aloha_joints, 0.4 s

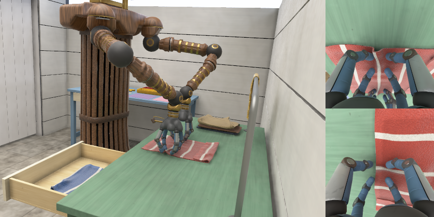R joints 37 83 -125 112 64 -70 26, 551 -177 824, 4 -16 -99, 52 85 -12, 59, tips 0 -40 178, 38 0 178, -1 39 178, -38 0 178. L joints 26 90 -132 118 60 -45 -17, 496 41 824, 5 -17 -98, 52 85 -12, 53, tips 0 37 178, 36 0 177, 0 -35 177, -35 0 177. Torso joints 416. Base. Camera 1221 -1297 1343, -53 82 -22, 83 56 7
[0.462, 1.563, -2.311, 2.058, 1.049, -0.782, -0.302, 0.27, 0.000, 0.037, 0.178, 0.036, 0.000, 0.177, 0.000, -0.035, 0.177, -0.035, 0.000, 0.177, 0.644, 1.452, -2.179, 1.958, 1.123, -1.227, 0.448, 0.30, 0.000, -0.040, 0.178, 0.038, 0.000, 0.178, -0.001, 0.039, 0.178, -0.038, 0.000, 0.178, 0.416, 0.000, 0.000, 0.000]

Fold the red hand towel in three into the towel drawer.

[0.467, 1.561, -2.313, 2.058, 1.047, -0.778, -0.304, 0.24, 0.000, 0.035, 0.178, 0.033, 0.000, 0.177, 0.000, -0.032, 0.177, -0.032, 0.000, 0.177, 0.639, 1.450, -2.178, 1.954, 1.123, -1.229, 0.449, 0.27, 0.000, -0.036, 0.178, 0.034, 0.000, 0.177, 0.000, 0.035, 0.177, -0.033, 0.000, 0.178, 0.415, 0.000, 0.000, 0.000]
